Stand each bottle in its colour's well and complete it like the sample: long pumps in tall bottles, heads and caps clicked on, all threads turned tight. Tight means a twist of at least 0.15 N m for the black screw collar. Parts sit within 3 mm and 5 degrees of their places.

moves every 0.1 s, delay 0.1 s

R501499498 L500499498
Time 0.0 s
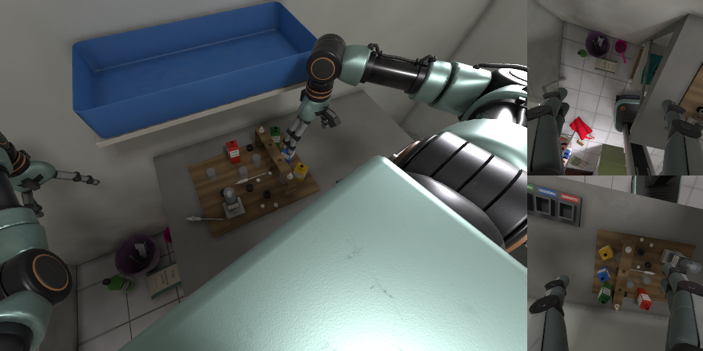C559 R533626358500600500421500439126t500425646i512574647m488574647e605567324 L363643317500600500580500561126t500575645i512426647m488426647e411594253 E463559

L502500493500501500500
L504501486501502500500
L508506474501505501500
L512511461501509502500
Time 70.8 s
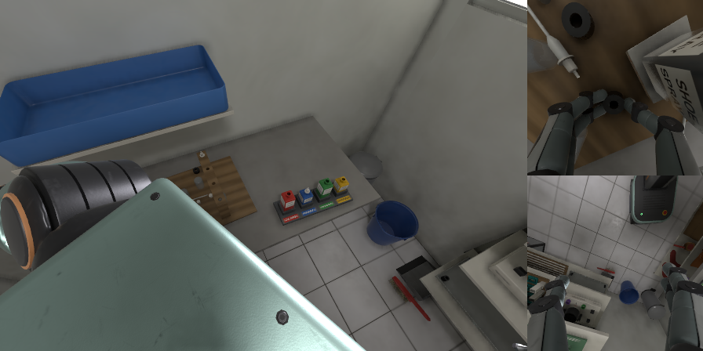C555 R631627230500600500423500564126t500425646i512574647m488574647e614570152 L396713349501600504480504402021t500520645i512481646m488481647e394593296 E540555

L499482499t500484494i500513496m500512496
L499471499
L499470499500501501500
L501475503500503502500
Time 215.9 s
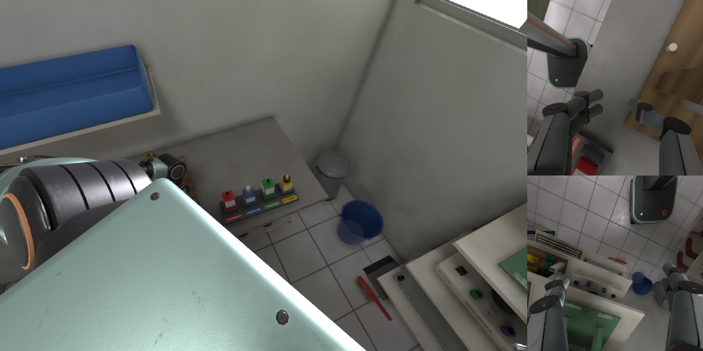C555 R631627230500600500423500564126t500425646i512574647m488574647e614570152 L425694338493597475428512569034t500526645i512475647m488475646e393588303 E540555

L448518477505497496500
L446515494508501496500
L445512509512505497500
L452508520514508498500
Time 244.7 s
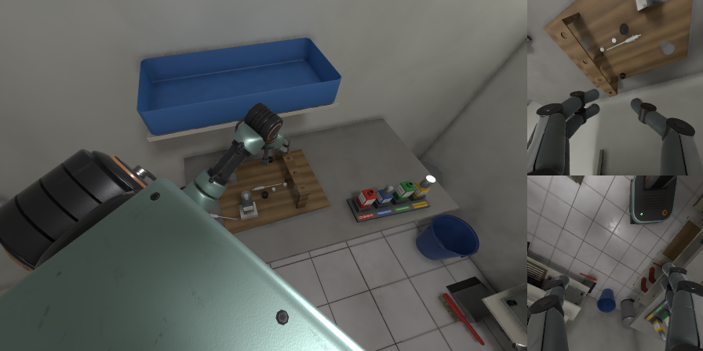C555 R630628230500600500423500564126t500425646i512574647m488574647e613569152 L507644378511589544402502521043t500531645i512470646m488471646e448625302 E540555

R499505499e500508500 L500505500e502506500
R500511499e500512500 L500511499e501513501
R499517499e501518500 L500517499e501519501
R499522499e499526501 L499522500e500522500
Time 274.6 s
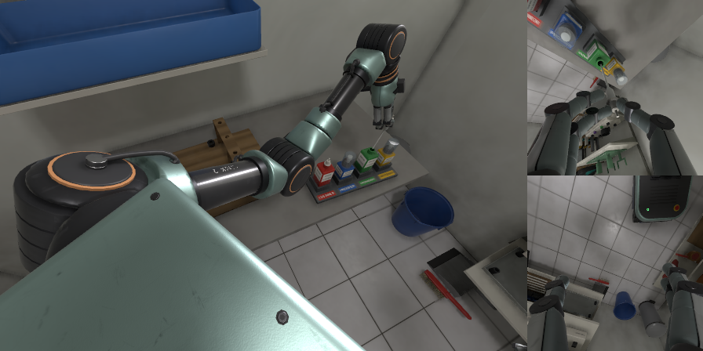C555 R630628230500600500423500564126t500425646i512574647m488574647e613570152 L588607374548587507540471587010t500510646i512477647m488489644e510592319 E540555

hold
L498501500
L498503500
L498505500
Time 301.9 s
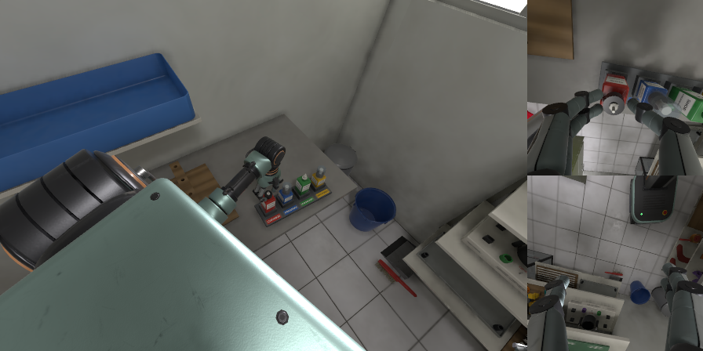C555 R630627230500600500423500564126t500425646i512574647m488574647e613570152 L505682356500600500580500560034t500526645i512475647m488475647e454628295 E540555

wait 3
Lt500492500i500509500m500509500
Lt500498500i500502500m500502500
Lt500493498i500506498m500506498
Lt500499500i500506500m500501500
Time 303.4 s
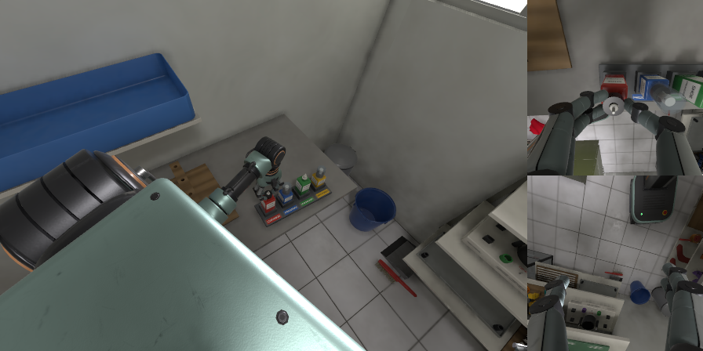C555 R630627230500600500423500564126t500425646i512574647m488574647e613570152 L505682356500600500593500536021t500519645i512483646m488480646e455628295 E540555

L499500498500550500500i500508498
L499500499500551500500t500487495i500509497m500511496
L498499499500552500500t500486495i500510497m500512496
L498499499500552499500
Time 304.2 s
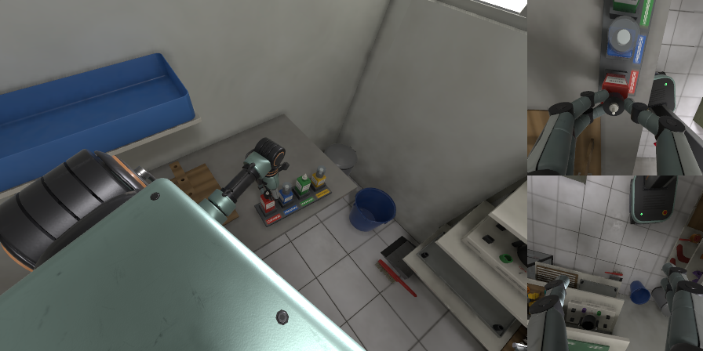C555 R630627230500600500423500564126t500425646i512574647m488574647e613570152 L505682355500600500555500416020t500519645i512483646m488481646e454629294 E540555

L498499500500552500500
L498499500500550500500
L498499500500550500500
L498500500500551500500
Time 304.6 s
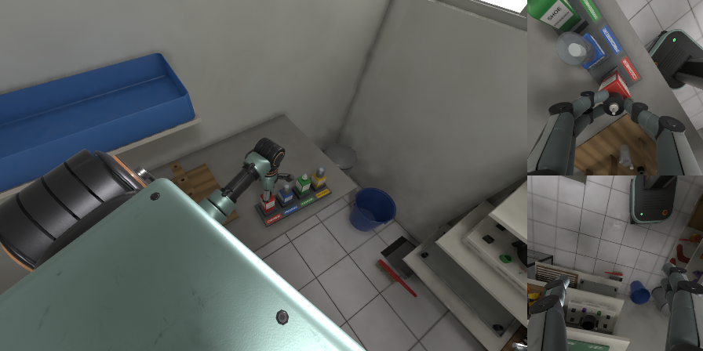C555 R630628230500600500423500564126t500425646i512574647m488574647e613570152 L505682355500600500484500401020t500519645i512483646m488481646e454629294 E540555

L498500500500551500500
L498499500500551500500
L498499500500551500500
L498499500500551500500
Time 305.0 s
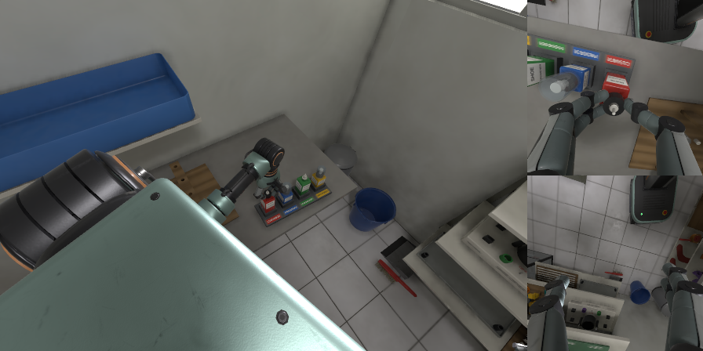C555 R630628230500600500423500564126t500425646i512574647m488574647e613570152 L504682356500600500417500445020t500519645i512483646m488481646e453629294 E540555

L499500501500551500500
L499500501500551500500
L499499500500551500500
L499499500500550500500
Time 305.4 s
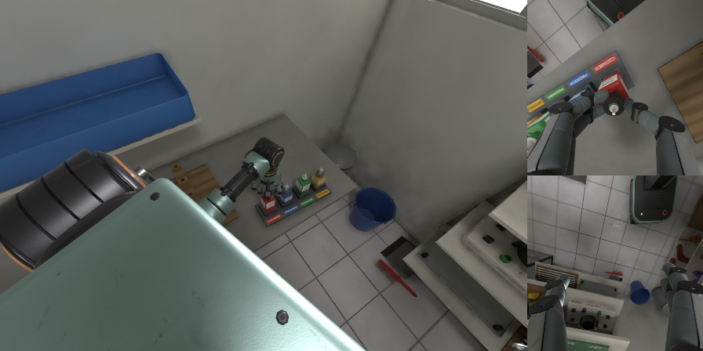C555 R630628230500600500423500564126t500425646i512574647m488574647e613570152 L504682356500600500401500515020t500519645i512483646m488481646e453628295 E540555

L499499500500551500500
L499500501500552500500
L500500501500552500500
L500499500500551500500
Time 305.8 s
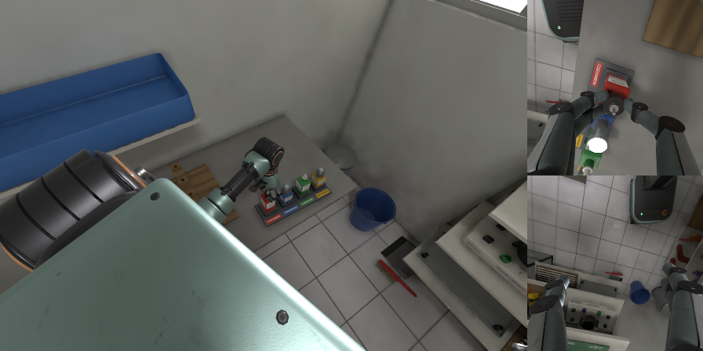C555 R630628230500600500423500564126t500425646i512574647m488574647e613570152 L504682356500600500430500571020t500519645i512483646m488481646e453628295 E540555

L500499500501551500500
L500499500501550500500
L500499500500551500500
L499499500500551500500
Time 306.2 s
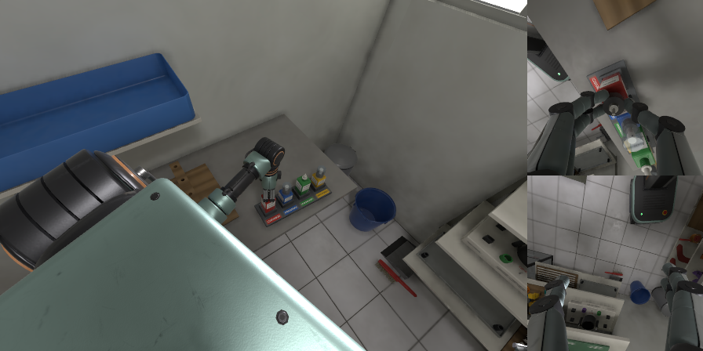C555 R630628230500600500423500564126t500425646i512574647m488574647e613570152 L505682356500600500495500600020t500519645i512483646m488481646e454628295 E540555

L499499500500540500500
L499500499500521500500
hold
hold
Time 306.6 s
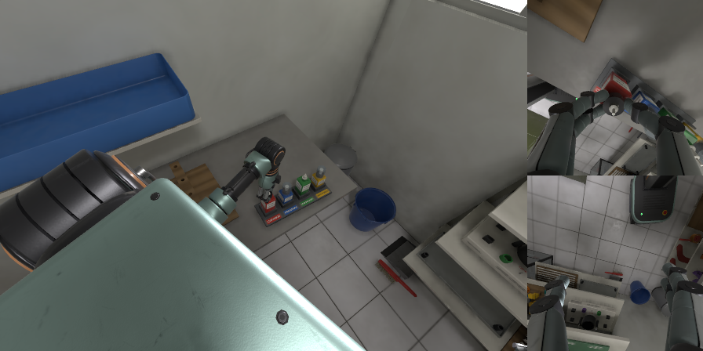C555 R630627230500600500423500564126t500425646i512574647m488574647e613570152 L505683356500600500548501588020t500519645i512483646m488481646e454628295 E540555

L499499500
Lt500492497i500506498m500506498
L499499500501501500500t500499500i500501500m500501500
Lt500501500i500499500m500499500
L499499500500500500500t500502500i500497500m500497500
L498499500500486500500t500503500i500496500m500496500
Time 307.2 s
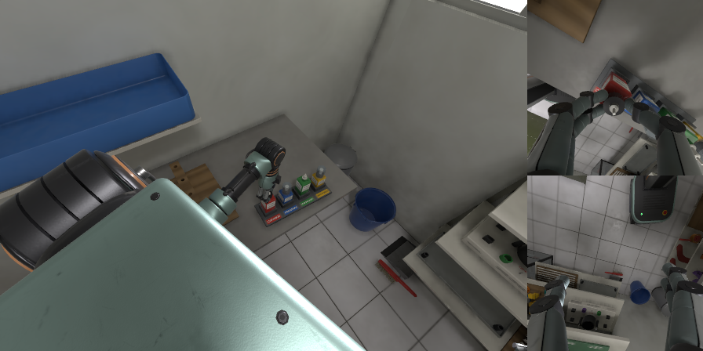C555 R630627230500600500423500564126t500425646i512574647m488574647e613570152 L505682356500600500549500587024t500521645i512482646m488479647e455628295 E540555

L498499500500464499500t500503500
L498500499500448499500
L498499500500443500500i500498500
L498499499500443500500t500501500i500498500
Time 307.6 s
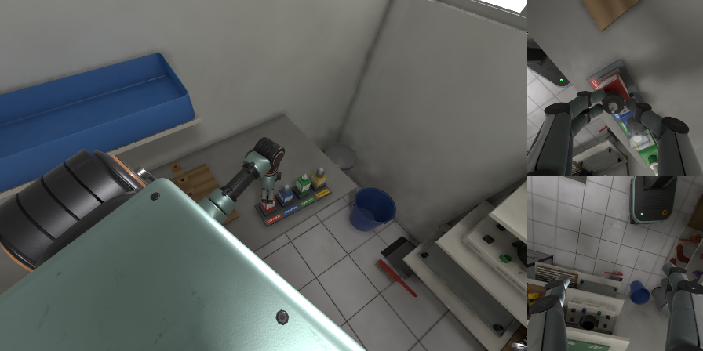C555 R630627230500600500423500564126t500425646i512574647m488574647e613570152 L505683356500600500498500600030t500524645i512478646m488476647e454628295 E540555

L499499499500441499500t500501500i500497500m500499500
L499500499500442499500t500501500
L498499500500442500500t500501500
L498499499499442500500
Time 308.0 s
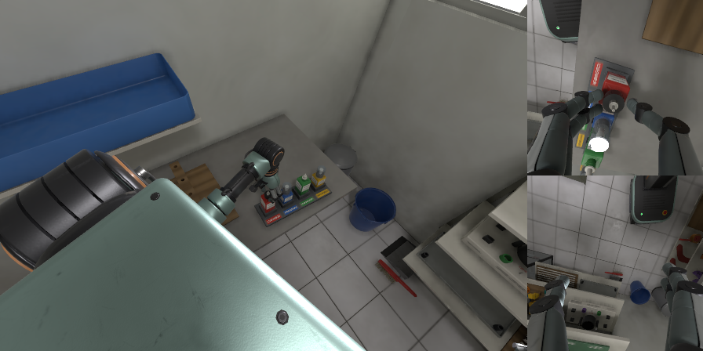C555 R630628230500600500423500564126t500425646i512574647m488574647e613570152 L505682356501600501424500565033t500525645i512476646m488475647e454628295 E540555

L499499499500441499500
L499500499500441499500
L499500498500441499500
L498499498499441500500
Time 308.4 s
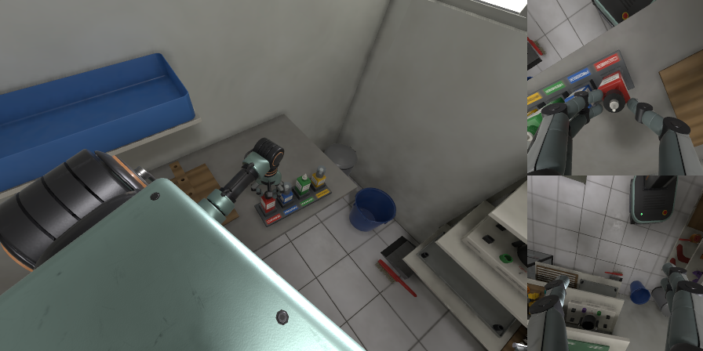C555 R630627230500600500423500564126t500425646i512574647m488574647e613570152 L505682356501600501401501487033t500526645i512475646m488475647e453628294 E540555

L499499499500443500500
L499499500500442500500
L500500499500442499500
L499500499500442499500
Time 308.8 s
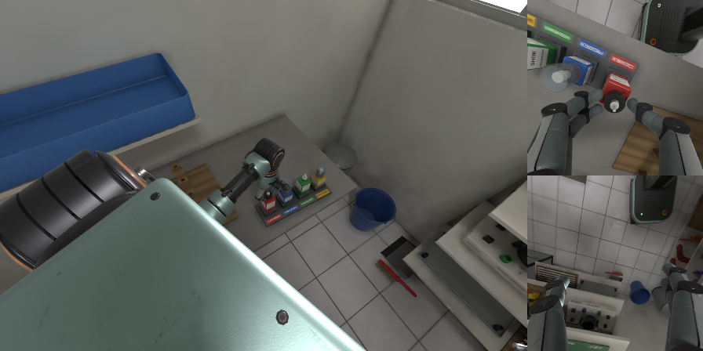C555 R630627230500600500423500564126t500425646i512574647m488574647e613570152 L505682356500600501435501424034t500526645i512475646m488475647e454629294 E540555

L499499499500441500500
L499499500500441500500
L500499500500442499500
L500500500500442499500
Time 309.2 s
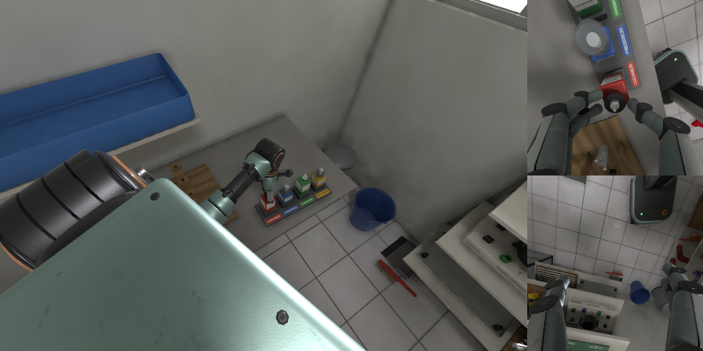C555 R630627230500600500423500564126t500425646i512574647m488574647e613570152 L505682356500600501524501403034t500526645i512475646m488475647e454629294 E540555

L500499500500443499500
L500499500500442500500
L499499500500441500500
L499499501500442499500
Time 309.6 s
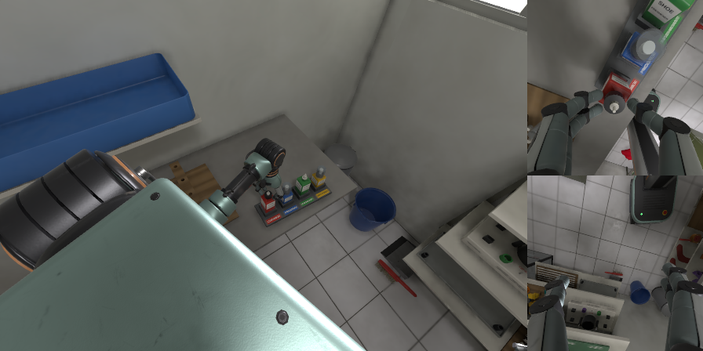C555 R630627230500600500423500564126t500425646i512574647m488574647e613570152 L505682356500600501587501452034t500526645i512475646m488475647e454629294 E540555

L499499501500441499500
L499499501500442499500
L499500500500442499500
L499499500500455500500
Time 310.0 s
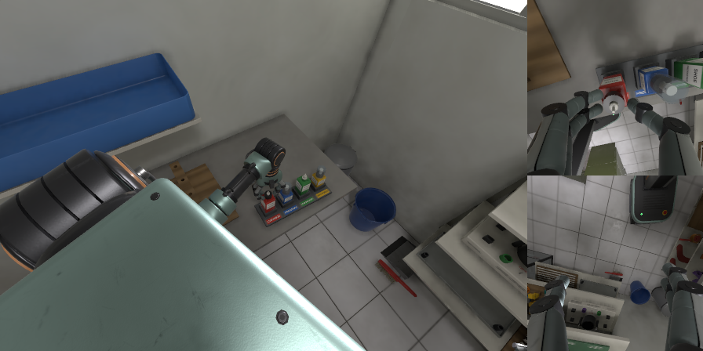C555 R630628230500600500423500564126t500425646i512574647m488574647e613570152 L505682356500600501597500524034t500526645i512475646m488475647e454629294 E540555

L498499500500477500500
L499499500500493500500
hold
hold
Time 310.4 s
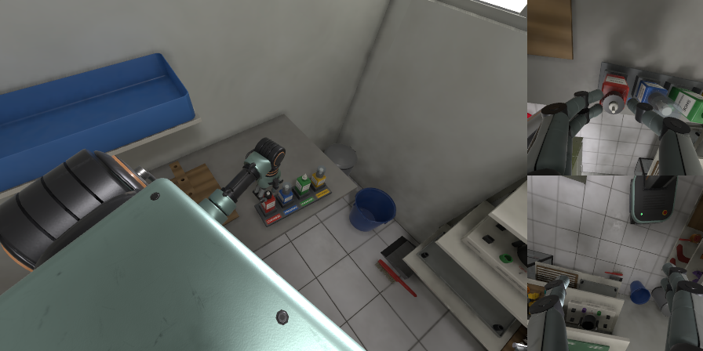C555 R630628230500600500423500564126t500425646i512574647m488574647e613570152 L505682356500600501579499561034t500526645i512475646m488475647e454629294 E540555

Lt500492500i500507500m500509500
Lt500489500i500511500m500512500
Lt500492500i500507500m500507500
Lt500497498i500501499m500503498
Lt500491495i500505497m500508496
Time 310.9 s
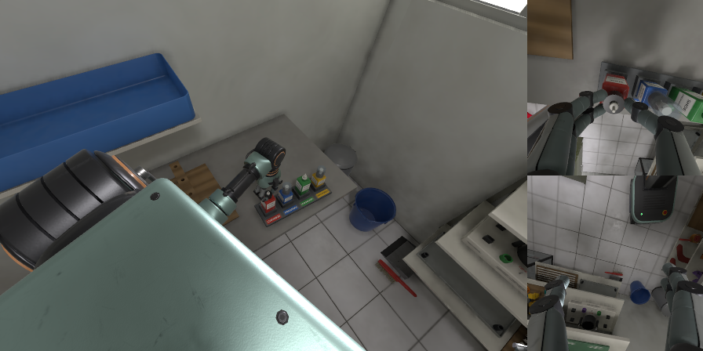C555 R630627230500600500423500564126t500425646i512574647m488574647e613570152 L505682356500600501580500561022t500520646i512481647m488480648e455629294 E540555

Lt500489495i500506497m500509496
L499500500500513500500t500488496i500508498m500510497
L499500499499535500500
L499499499499551500500
